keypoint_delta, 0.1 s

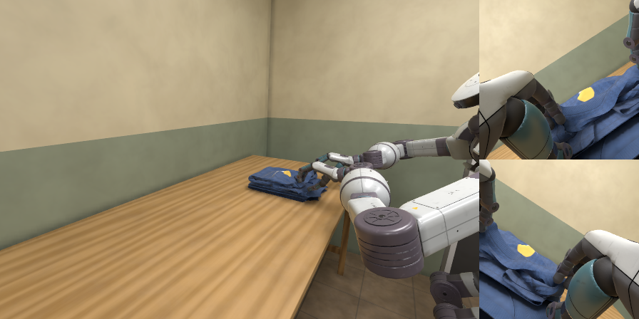R 430 372 1193, -58 76 28, -68 -65 34, 33, tips 21 31 153, 30 84 155, 6 85 154. L 312 373 1032, -48 77 42, 58 64 -51, 33, tips 21 -31 153, 30 -84 155, 6 -85 154. Base. Camera 454, 0 24 97, 100 0 0

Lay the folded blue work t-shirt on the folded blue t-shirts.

R507493498506505495498501499t500499500i500500500m500501500 L505494495504504495498499501t500501500i500499500m500500500 B500500500
